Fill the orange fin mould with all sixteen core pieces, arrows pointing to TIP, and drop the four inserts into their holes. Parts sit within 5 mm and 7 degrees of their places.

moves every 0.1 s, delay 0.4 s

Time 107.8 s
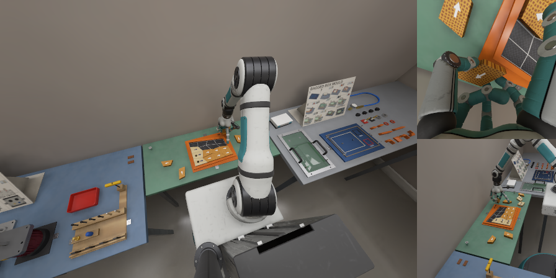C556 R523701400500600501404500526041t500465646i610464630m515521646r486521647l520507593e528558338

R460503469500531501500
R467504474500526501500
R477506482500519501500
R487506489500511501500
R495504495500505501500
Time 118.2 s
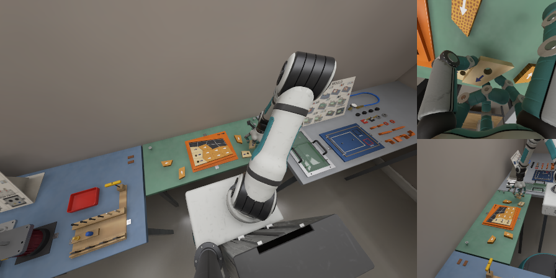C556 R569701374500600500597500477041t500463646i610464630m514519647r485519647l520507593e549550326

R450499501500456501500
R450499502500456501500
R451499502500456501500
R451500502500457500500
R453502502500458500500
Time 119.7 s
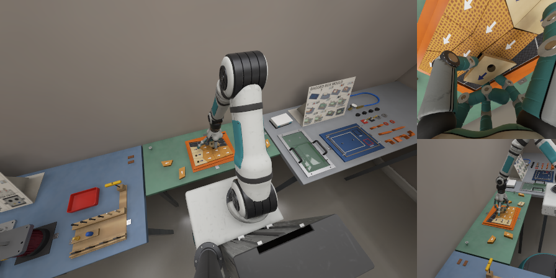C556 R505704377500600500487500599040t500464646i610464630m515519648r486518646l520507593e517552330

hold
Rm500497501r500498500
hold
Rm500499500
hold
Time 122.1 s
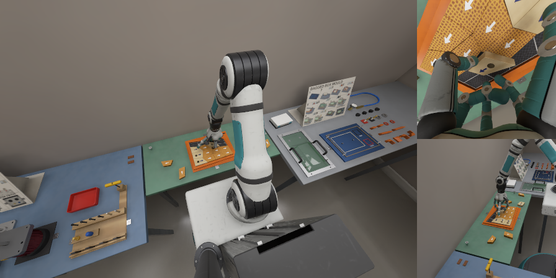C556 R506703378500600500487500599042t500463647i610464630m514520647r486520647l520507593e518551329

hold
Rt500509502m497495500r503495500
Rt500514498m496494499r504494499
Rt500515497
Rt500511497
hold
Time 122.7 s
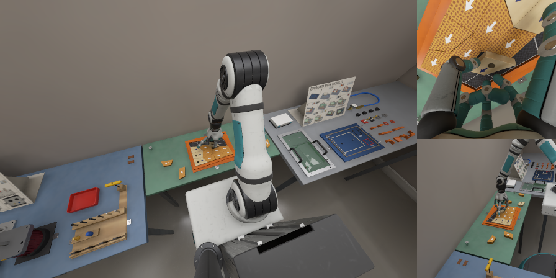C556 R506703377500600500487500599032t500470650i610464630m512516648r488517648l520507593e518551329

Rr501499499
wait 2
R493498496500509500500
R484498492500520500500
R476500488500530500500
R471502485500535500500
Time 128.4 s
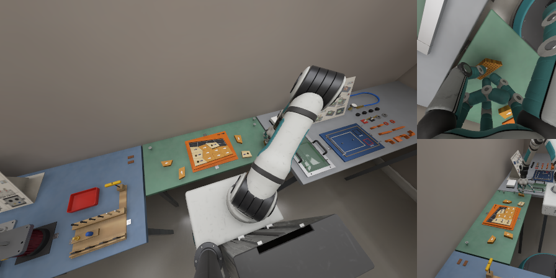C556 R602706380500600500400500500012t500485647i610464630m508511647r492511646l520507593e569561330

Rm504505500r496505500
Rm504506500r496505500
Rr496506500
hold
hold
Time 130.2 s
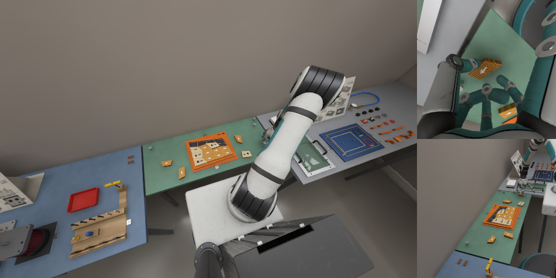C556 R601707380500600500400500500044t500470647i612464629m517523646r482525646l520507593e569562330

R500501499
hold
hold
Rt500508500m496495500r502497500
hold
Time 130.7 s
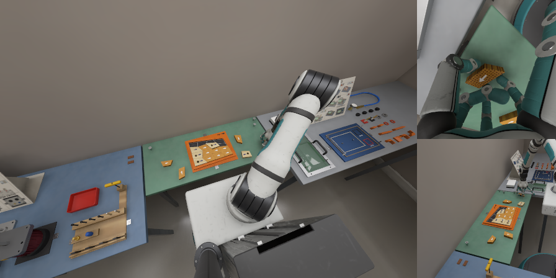C556 R602713380500600500400500500044t500470647i612464629m517523646r482525646l520507593e570566332

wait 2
Rt500503499m498497500
Rt500505498m498496499r501498500
Rt500506498m497494499r502497501
Rt500507497m497494498
Rm497493497r503496500
Rt500507496r502496498
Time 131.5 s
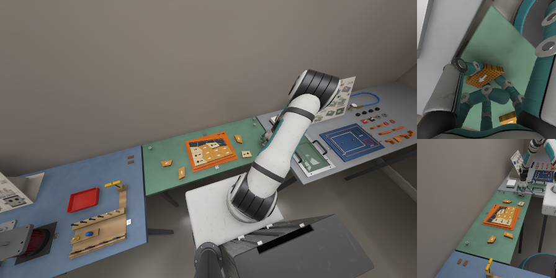C556 R602713380500600500400500500034t500476647i612464629m514519647r484522646l520507593e570565332

hold
hold
R500493499
R498485499
R491476499500504500500
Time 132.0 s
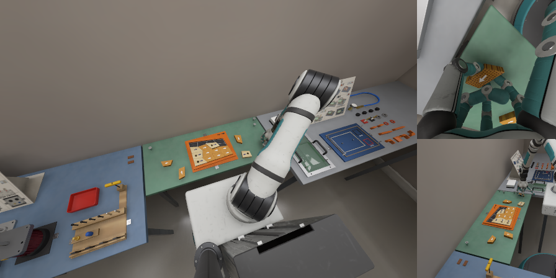C556 R602713380500600500400500500032t500477647i612464629m513519648r485521648l520507593e570565332

R481471499500510500500
R466477499501518500500
R451487498500526500500
R442494498500531500500
R439498499500533500500
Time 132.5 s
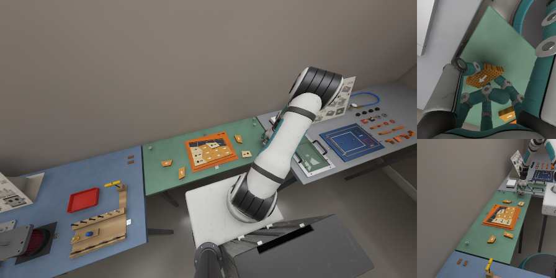C556 R600707380500600500400500502032t500477646i612464629m513519648r485521647l520507593e568561330

R437499498500533501500
R437499498501534501500
R438499498501534501500
R438500499500534501500
R438501499500534501500
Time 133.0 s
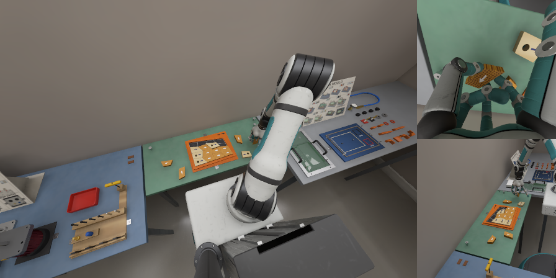C556 R571701380501600500416500554032t500477646i612463629m513519648r485521647l520507593e550551328

R440501498500532501500
R448503498500528501500
R458505499501523501500
R472506500501516502500
R484506500500510502500
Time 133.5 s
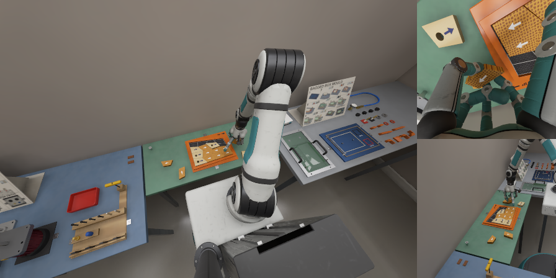C556 R540701379501600501459500591032t500477646i612463629m513519648r485521647l520507593e536549329

R494504500
R499501499500501500500
hold
hold
hold
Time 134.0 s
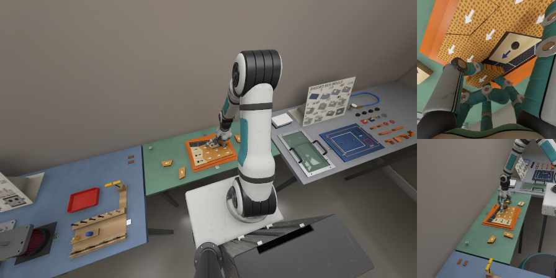C556 R520704379500600501496499600032t500477646i612463629m513519648r485521647l520507593e525551331

hold
R501500500
R502500500
hold
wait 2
R501503499501500501500
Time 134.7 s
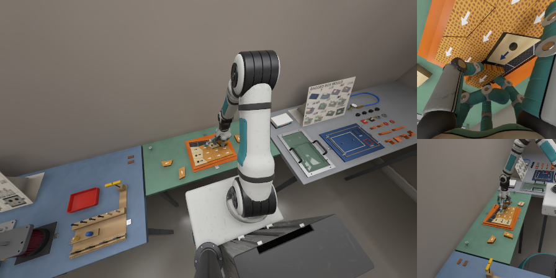C556 R520704379500600501497499600032t500477646i612463629m513519648r485521647l520507593e525551331

R501506499501501501500
R501506499501501501500
R500505500
R500503499
R499501499499500500500
R499501501491500499500
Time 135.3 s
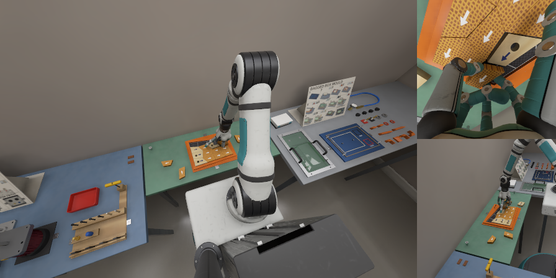C556 R520706379499600502498498600032t500477646i612463629m513519648r485521647l520507593e525552332

R499503504482500498500
R499504507477500497500
R500504506478500498500
R501502503487500499500
hold
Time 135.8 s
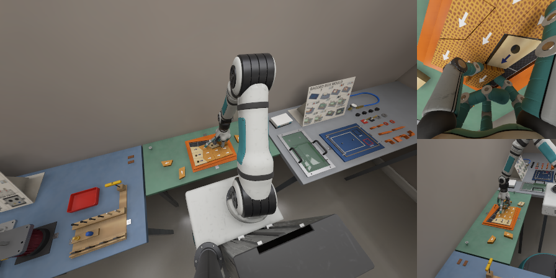C556 R519708379500600493498507600032t500477646i612463629m513519648r485521647l520507593e525555335

hold
hold
R500500499t500489500m500499499r499500499
Rt500492498m500499498
Rt500492497m501499498r498501498
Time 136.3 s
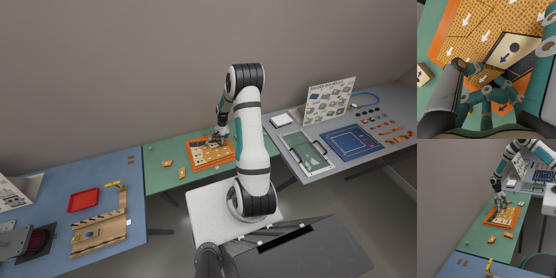C556 R519709380503595469498532595032t500477646i612463629m513519648r485521647l520507593e524565343

Rt500489499m501500499r499501500
Rt500483502m500501501
Rt500485503r501500501
hold
hold
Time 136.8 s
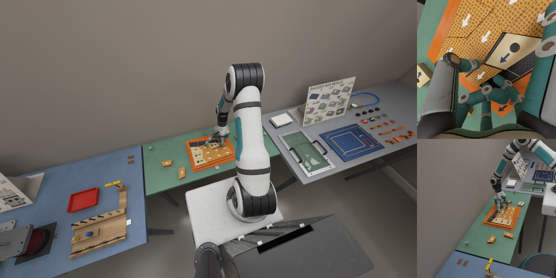C556 R519709380503595469498531595039t500466644i612463629m513517645r484521646l520507593e524565343

hold
R501491500
R502483499
R507482496501500500500
R514486493503499500500
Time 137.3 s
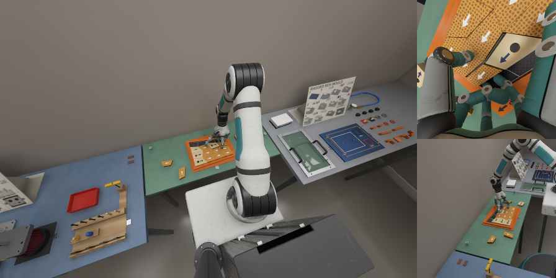C556 R519709380503595469498531595049t500452647i612463629m513518647r485522647l520507593e524565343

R527491489506499501500
R538495484508500501500
R545497480509500501500
R548498479510499501500
R548500479511499501500
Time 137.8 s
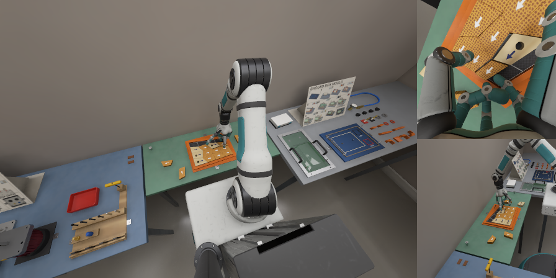C556 R525702378502596473497527596049t500452647i612463629m513518647r485521647l520507593e528557337

R546501480510500500500
R540503483509500500500
R533506486507499500500
R523507490505499500500
R513507493
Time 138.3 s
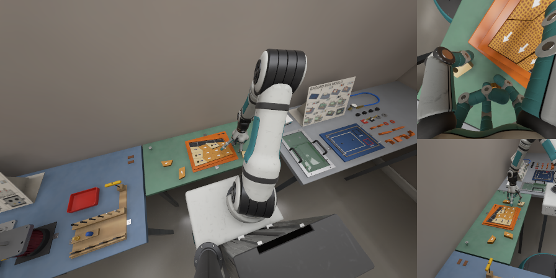C556 R550702368500600492496508600049t500452647i612463629m513518647r485521647l520507593e542549328

R505504497501500499500
R501501498
hold
hold
hold
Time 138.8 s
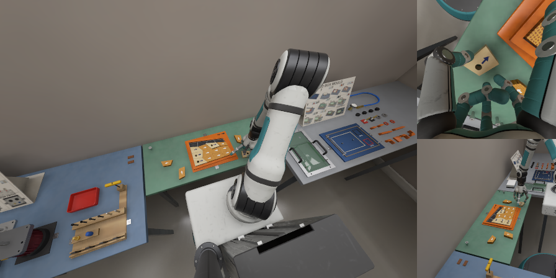C556 R561706364500600500495500600049t500452647i612463629m513518647r485521647l520507593e549549326

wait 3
R500500500
hold
R500499499
hold
R500503499
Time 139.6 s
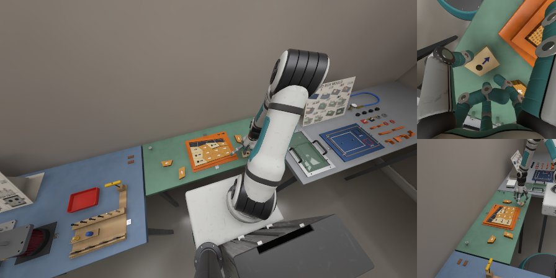C556 R561706364500600500495500600049t500452647i612463629m513518647r485521647l520507593e549549326

R501511499
R501516499
R500515498
R500510498
hold
hold
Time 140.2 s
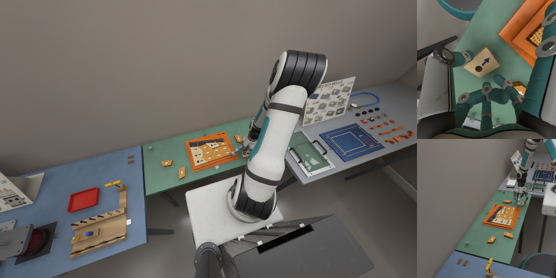C556 R561708364500600500495500600049t500452647i612463629m513518647r485521647l520507593e549551328

hold
Rt500512500m501501500r501498500
hold
hold
Rt500505499m501501500
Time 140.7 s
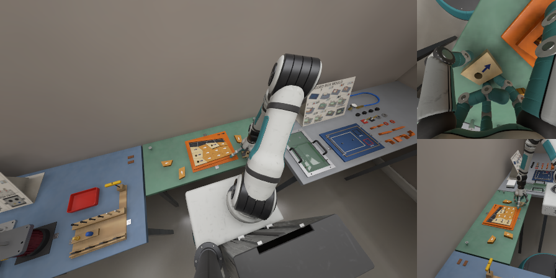C556 R561713363500600500495500600049t500452647i612463629m513518647r485521647l520507593e550554331

Rt500507498m501500499
Rt500508498m501499499r501497500
Rt500509498m501498499r501496499
Rt500508497m500496499r501494498
Rm500494499r501492497
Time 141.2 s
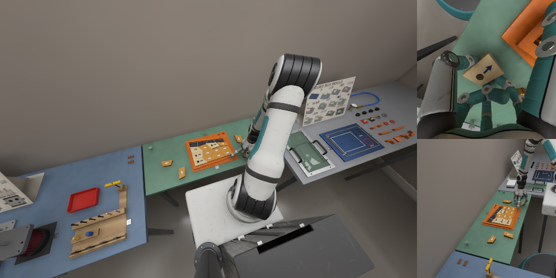C556 R561713363500600500495500600043t500462647i612463629m514521647r485521647l520507593e550554331

hold
hold
R500493499
R499486499
R495477500500495500500
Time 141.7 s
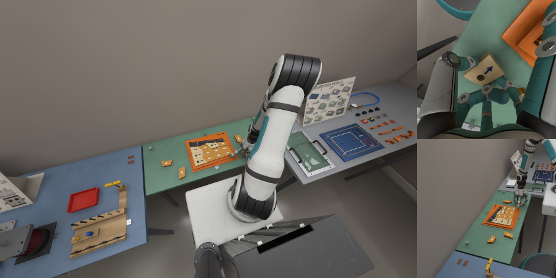C556 R561713363500600500495500600043t500464646i612463629m515521647r486521647l520507593e550554331

R488472501500488500500
R477477502500478500500
R468487504500469500500
R462495505500463501500
R460499505499460501500
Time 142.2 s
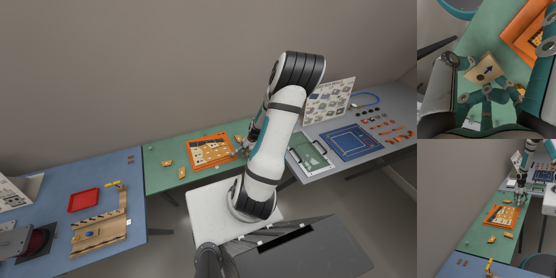C556 R560707363500600500492500600042t500463646i612463629m515520647r486521647l520507593e548550327

R459499506500459500500
R459499506500458500500
R459499505500459501500
R459500505500459501500
R459500506500459501500
